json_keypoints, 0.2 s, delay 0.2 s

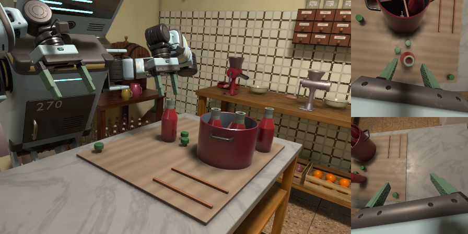R 471 -109 238, 54 20 -82, 34 -94 0, 105. L 445 250 192, 37 -1 -93, -3 -100 0, 60. Base. Camera 1127 -397 393, -67 68 -30, 70 72 6
{"right": {"points": [406.7, -132.3, 336.6, 450.2, -50.2, 238.3, 492.8, -167.5, 238.5]}, "left": {"points": [400.5, 250.9, 303.7, 443.7, 209.6, 192.2, 445.9, 289.7, 192.2]}, "base": [0.0, 0.0, 0.000]}

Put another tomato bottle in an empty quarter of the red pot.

{"right": {"points": [406.3, -131.9, 338.9, 450.0, -49.8, 240.7, 492.7, -167.1, 240.9]}, "left": {"points": [411.0, 251.4, 267.9, 454.4, 210.1, 156.5, 456.6, 290.1, 156.5]}}
